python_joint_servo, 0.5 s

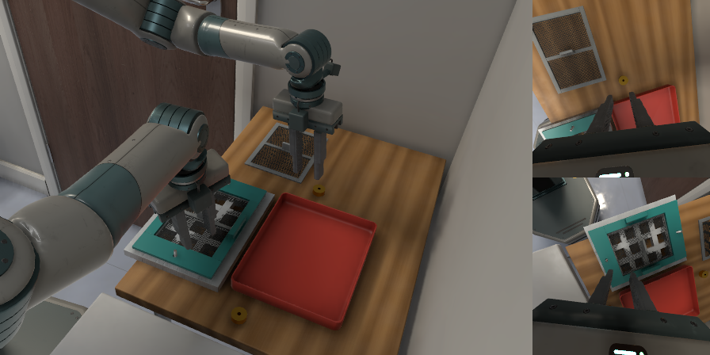R joints 67 3 -96 88 -113 72 -56, 518 149 844, 2 17 -98, 58 80 15, 39. L joints 37 38 -32 83 46 -92 95, 666 394 841, 14 -1 -99, 96 -26 13, 38. Torso joints 810. Base. Camera 761 -407 1515, -17 73 -66, 96 27 6
right.servo_j([1.178, 0.050, -1.677, 1.534, -1.976, 1.261, -0.986])
right.gripper.move(0.039)
left.servo_j([0.650, 0.659, -0.560, 1.447, 0.800, -1.612, 1.652])
left.gripper.move(0.038)
torso.move(0.810)
base.move(0.000, 0.000, 0.000)

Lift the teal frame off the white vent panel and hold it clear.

right.servo_j([0.895, -0.024, -1.491, 1.695, -2.307, 1.388, 0.115])
left.servo_j([0.620, 0.817, -0.727, 1.686, 0.869, -1.430, 0.846])
left.gripper.move(0.035)
